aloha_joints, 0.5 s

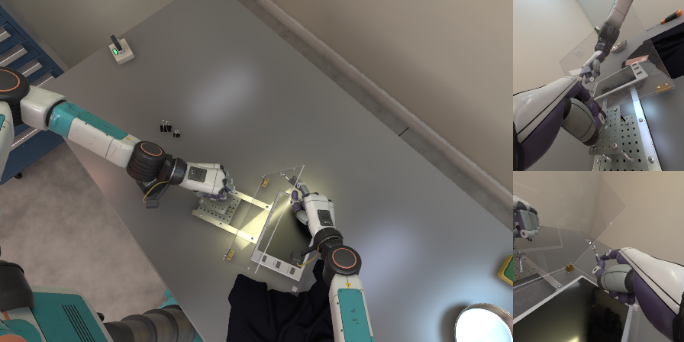R joints 74 41 -106 85 -9 16 109, 538 -28 50, -9 57 -82, 70 62 35, 0, tips 33 78 94, 28 114 114, 5 29 74, -8 26 68, -19 29 65. L joints 66 66 -100 126 18 -20 55, 410 99 70, 17 -30 -94, -66 67 -33, 0, tips 21 -44 80, 20 -40 115, 6 -36 87, -9 -31 78, -20 -32 71. Torso joints 495. Camera 362 -181 886, 18 32 -93, 76 -64 -8
[1.153, 1.145, -1.747, 2.196, 0.322, -0.342, 0.965, 0.00, 0.021, -0.044, 0.080, 0.020, -0.040, 0.115, 0.006, -0.036, 0.087, -0.009, -0.031, 0.078, -0.020, -0.032, 0.071, 1.289, 0.715, -1.857, 1.484, -0.160, 0.282, 1.907, 0.00, 0.033, 0.078, 0.094, 0.028, 0.114, 0.114, 0.005, 0.029, 0.074, -0.008, 0.026, 0.068, -0.019, 0.029, 0.065, 0.495]

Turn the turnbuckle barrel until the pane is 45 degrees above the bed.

[1.133, 1.138, -1.745, 2.177, 0.307, -0.339, 0.970, 0.00, 0.021, -0.045, 0.080, 0.019, -0.043, 0.116, 0.007, -0.037, 0.087, -0.009, -0.031, 0.078, -0.019, -0.032, 0.072, 1.310, 0.758, -1.872, 1.524, -0.159, 0.293, 1.909, 0.00, 0.033, 0.078, 0.094, 0.030, 0.109, 0.116, 0.005, 0.029, 0.074, -0.009, 0.026, 0.069, -0.019, 0.029, 0.064, 0.494]
